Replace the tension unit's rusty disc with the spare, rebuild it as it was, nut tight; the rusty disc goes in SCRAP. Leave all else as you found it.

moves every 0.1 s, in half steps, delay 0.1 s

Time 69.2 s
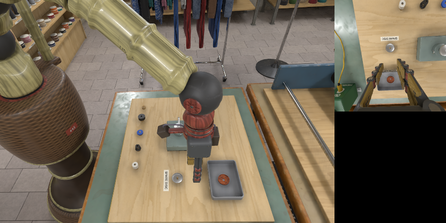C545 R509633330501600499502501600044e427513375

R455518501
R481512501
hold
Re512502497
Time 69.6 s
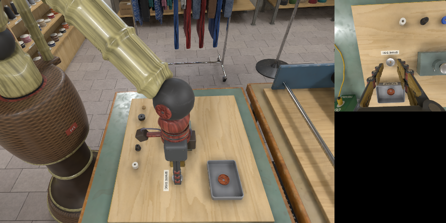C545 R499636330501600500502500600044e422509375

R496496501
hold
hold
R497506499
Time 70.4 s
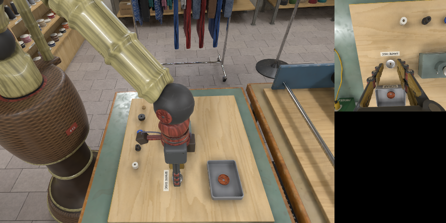C545 R498640330500600500502500600044e423510374

R498510501499500498481
R498504501
hold
R497498499
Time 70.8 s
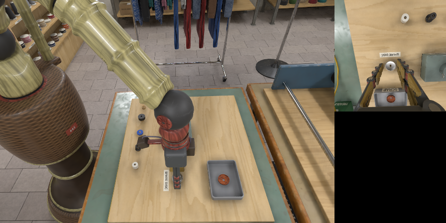C545 R498643330500600499502501600044e424512374

hold
hold
hold
R498496501500500500492
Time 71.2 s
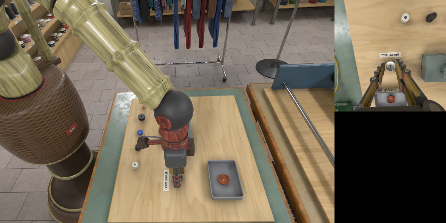C545 R498644330501600499502501600032e424512374

hold
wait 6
R497498499
R499498498
hold
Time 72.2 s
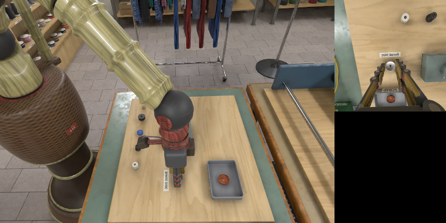C545 R498644330500600499502501600032e424512374

hold
R498484501
R498470501
R498460504
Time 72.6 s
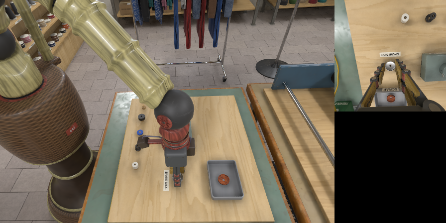C545 R499642330500600499502501600032e424512374

R498458508
R499456527
R501450545
R503442565
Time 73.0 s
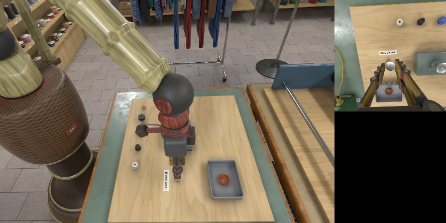C545 R499634333501600499502501600032e422507376

R504438577
R503438583
R504442584
R505446586
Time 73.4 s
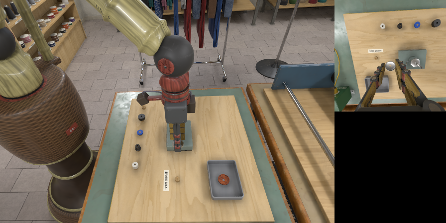C545 R500622350501600499502501600032e418498386

R505454586
R502468578
R502484564
R501502540
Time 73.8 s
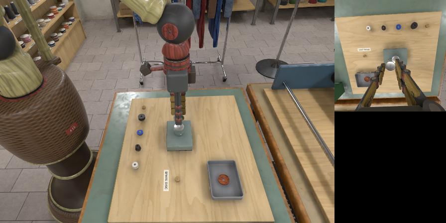C545 R501614367501600499502501600032e415491396

R499514520
R497512507
hold
hold
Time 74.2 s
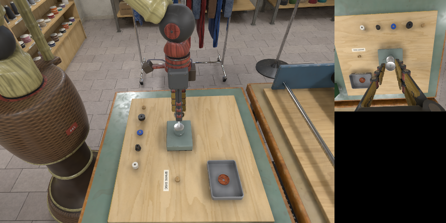C545 R502616371500600499502501600032e416492398

R496496501
hold
R497500499
R496506498
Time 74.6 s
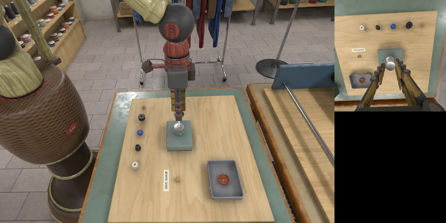C545 R502616371501600499502501600032e415491398

R496510498
R496508498
R497504499
R497504499
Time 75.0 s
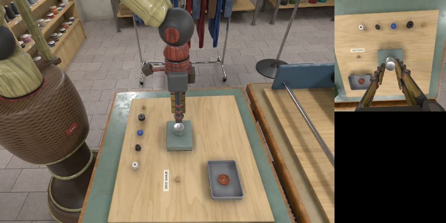C545 R502619371500600499502501600032e416492398

hold
R497500499
hold
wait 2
R497510499
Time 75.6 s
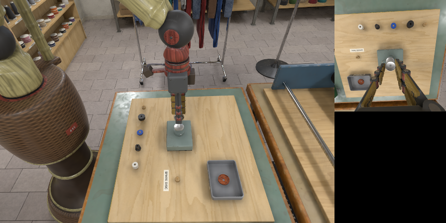C545 R502620371501600499502501600032e417493398

R497524499
R497534499
R497536499
R497530499
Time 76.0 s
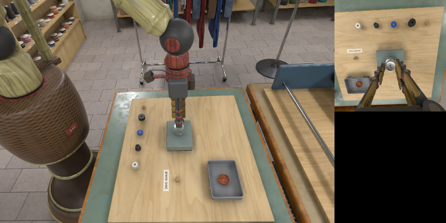C545 R502625371500600499502501600032e418495397

R497518499500500500512
R496506498
R497502499
hold
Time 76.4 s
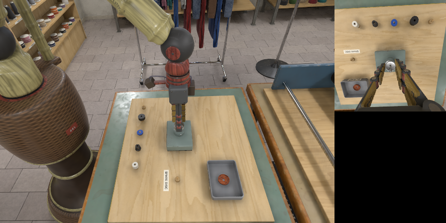C545 R502630371500600499502501600032e420497396

R497498499
hold
hold
hold
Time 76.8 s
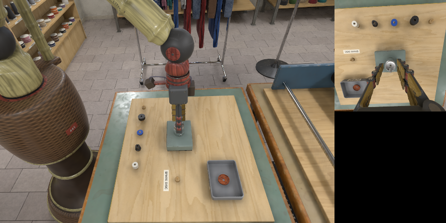C545 R502630371500600499502501600044e421497396

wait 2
R497482499
R497466499
R497446499
R494436499
R495440496
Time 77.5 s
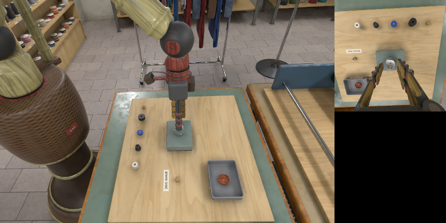C545 R502624371500600499502501600044e418495397

R488458493500500500485
R474478479
R454492464
R435508447
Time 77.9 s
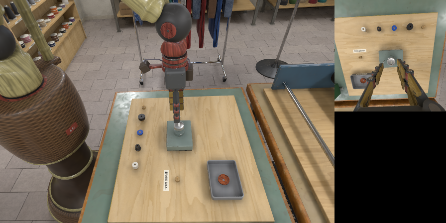C545 R499616370500600499501501600044e414490397

R425520440
R421528437
R424532441
R425538442
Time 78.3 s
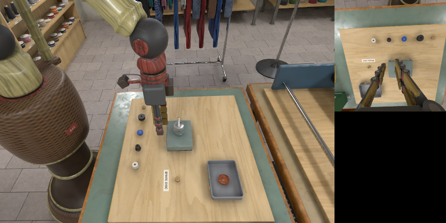C545 R485619358501600500502500600029e407488392

R427542443
R433544447
R443544454
R461540471
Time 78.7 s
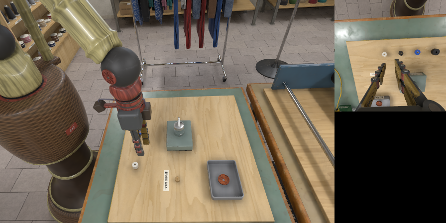C545 R470629346501600500501500600029e403489386

R478530486
R489516495
hold
hold
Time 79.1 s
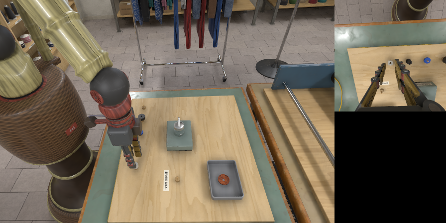C545 R465636342500600500502500600029e403491382

hold
R498510501
R500524500
R498528501
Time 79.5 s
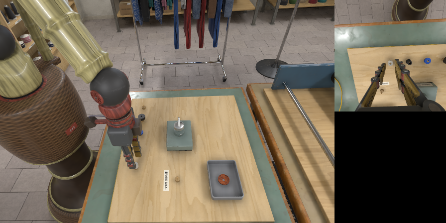C545 R465637342500600499502501600029e404491382

R499518498500500500484
R497506499
R497502499
hold
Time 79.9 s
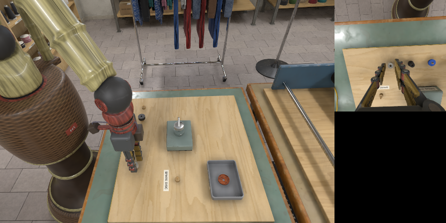C545 R465642341500600499502501600029e406494380

R498498501
hold
hold
hold
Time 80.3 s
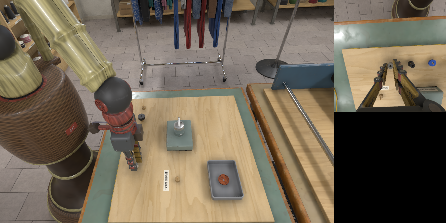C545 R465642342500600499502501600017e406494380

R497480499500500500495
R498462501
R506446506
R516438516
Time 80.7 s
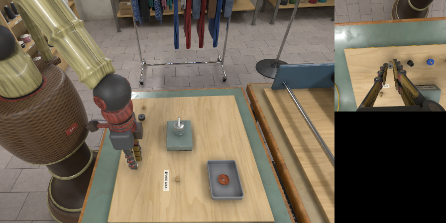C545 R465639342500600499502501600016e404492381

R537434533
R557434548
R572440560
R577448564
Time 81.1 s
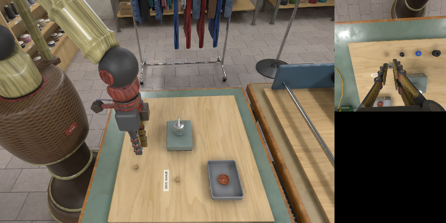C545 R472626348500600499502501600016e403488388

R579454563
R577460564
R576468562
R571476558
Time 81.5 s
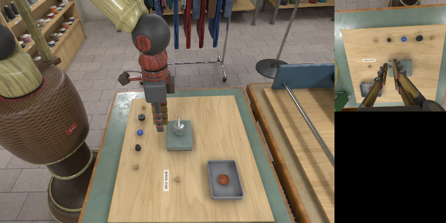C545 R489616361499600499502501600016e409488394

R552490542
R530502526
R511504509
hold
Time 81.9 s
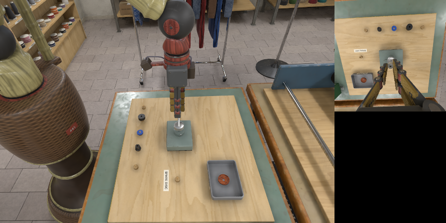C545 R501614371499600499502501600016e415491398

hold
hold
R496504501
R497510499
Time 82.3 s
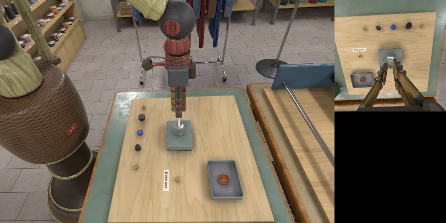C545 R502615371500600499502501600016e415491398

R497510499
R497506499
R496504501
R494504499
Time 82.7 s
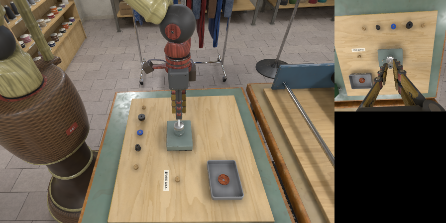C545 R502617371500600499502501600016e416492398

hold
hold
hold
R497496499
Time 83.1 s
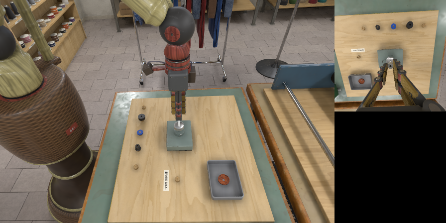C545 R502618371500600499502501600016e416492398

hold
R497504499
R497516499
R497528499
R499534498
R497532499
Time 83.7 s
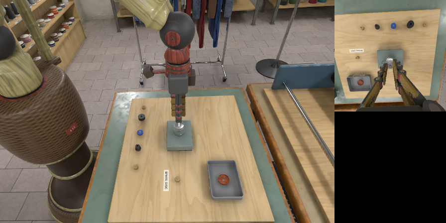C545 R502622371500600499502501600016e418494397

R497522499
R497512499501500497512
hold
R497500499
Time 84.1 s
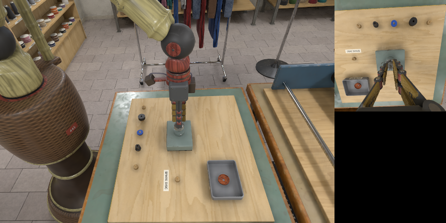C545 R502627371500600499502501600016e419496397

hold
hold
hold
hold
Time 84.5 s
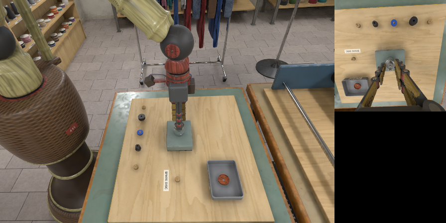C545 R502628371501600500502500600028e420497397

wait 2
R496482498
R497466499
R497448499
R493444500
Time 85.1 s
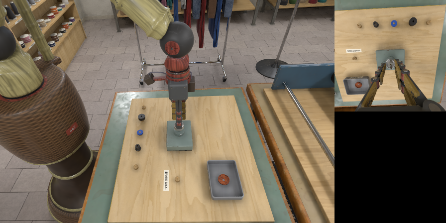C545 R502625371501600500502500600029e418495397

R488452496
R474470491500500500503
R450490483
R428502476
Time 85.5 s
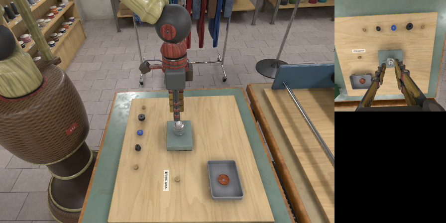C545 R499616371501600499502501600029e414490398

R412512470
R407520469
R405532470
R410542471
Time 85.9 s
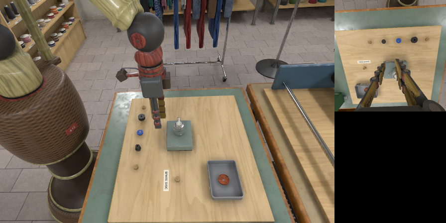C545 R483619365501600500502500600031e404485396

R424552474
R441558480
R462552487
R482536495
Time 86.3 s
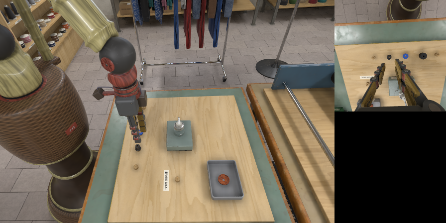C545 R467630360501600500502500600032e400486392

R494516499498500501500
R496504501
hold
hold
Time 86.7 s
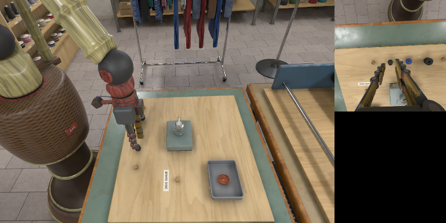C545 R465635359500600499501501600031e402488391

R499506498
R500518500
R500530500
R500530500
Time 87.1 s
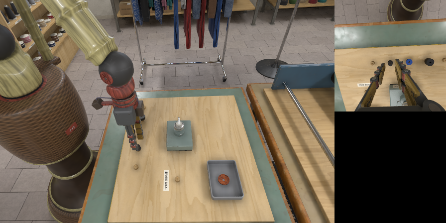C545 R465637359500600499502501600032e403489391

R497524499
R497512499500500500482
R497504499
R496502501
